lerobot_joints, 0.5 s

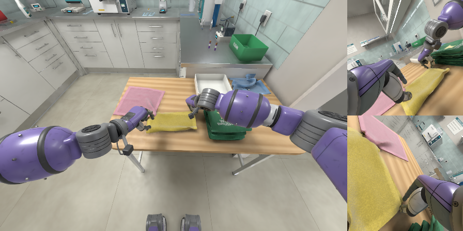R joints 86 37 -83 95 31 -58 37, 577 -110 819, 13 -22 -97, 88 48 0, 4, tips 15 33 124, 16 61 126, 6 43 75, -10 40 66. L joints 70 65 -78 135 -3 -44 82, 445 98 903, 33 -31 -89, -85 31 -42, 13, tips 15 -26 124, 15 -67 126, 6 -43 74, -10 -40 66. Torso joints 432. Base. Head 0 52. Camera 161 0 1308, 62 0 -78, 0 -100 0
{"right_j1.pos": 86.1, "right_j2.pos": 36.8, "right_j3.pos": -82.9, "right_j4.pos": 94.9, "right_j5.pos": 31.1, "right_j6.pos": -57.6, "right_j7.pos": 37.3, "right_grip.pos": 4, "right_thumb_x.pos": 15.0, "right_thumb_y.pos": 32.8, "right_thumb_z.pos": 124.2, "right_index_x.pos": 15.9, "right_index_y.pos": 60.8, "right_index_z.pos": 125.5, "right_middle_x.pos": 6.0, "right_middle_y.pos": 43.4, "right_middle_z.pos": 74.6, "right_ring_x.pos": -9.8, "right_ring_y.pos": 40.3, "right_ring_z.pos": 66.3, "left_j1.pos": 69.8, "left_j2.pos": 64.6, "left_j3.pos": -77.9, "left_j4.pos": 134.6, "left_j5.pos": -2.9, "left_j6.pos": -43.8, "left_j7.pos": 81.5, "left_grip.pos": 14, "left_thumb_x.pos": 14.9, "left_thumb_y.pos": -26.5, "left_thumb_z.pos": 124.5, "left_index_x.pos": 15.5, "left_index_y.pos": -66.7, "left_index_z.pos": 125.5, "left_middle_x.pos": 6.3, "left_middle_y.pos": -43.3, "left_middle_z.pos": 74.2, "left_ring_x.pos": -9.9, "left_ring_y.pos": -40.2, "left_ring_z.pos": 65.9, "t1.pos": 432.3, "forward.pos": 0.0, "left.pos": 0.0, "turn_left.pos": 0.0, "pan.pos": -0.1, "tilt.pos": 51.7}

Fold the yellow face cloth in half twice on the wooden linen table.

{"right_j1.pos": 86.0, "right_j2.pos": 36.4, "right_j3.pos": -82.9, "right_j4.pos": 93.8, "right_j5.pos": 31.0, "right_j6.pos": -57.0, "right_j7.pos": 37.0, "right_grip.pos": 0, "right_thumb_x.pos": 16.0, "right_thumb_y.pos": 43.1, "right_thumb_z.pos": 121.2, "right_index_x.pos": 17.4, "right_index_y.pos": 49.9, "right_index_z.pos": 122.5, "right_middle_x.pos": 6.0, "right_middle_y.pos": 43.4, "right_middle_z.pos": 71.6, "right_ring_x.pos": -9.9, "right_ring_y.pos": 40.3, "right_ring_z.pos": 63.3, "left_j1.pos": 69.8, "left_j2.pos": 64.6, "left_j3.pos": -77.9, "left_j4.pos": 134.6, "left_j5.pos": -2.8, "left_j6.pos": -43.8, "left_j7.pos": 81.5, "left_grip.pos": 14, "left_thumb_x.pos": 14.9, "left_thumb_y.pos": -27.1, "left_thumb_z.pos": 124.5, "left_index_x.pos": 15.3, "left_index_y.pos": -66.4, "left_index_z.pos": 125.7, "left_middle_x.pos": 6.2, "left_middle_y.pos": -43.3, "left_middle_z.pos": 74.3, "left_ring_x.pos": -9.9, "left_ring_y.pos": -40.6, "left_ring_z.pos": 66.2, "t1.pos": 432.3, "forward.pos": -0.1, "left.pos": -0.2, "turn_left.pos": 0.0, "pan.pos": -0.1, "tilt.pos": 51.7}
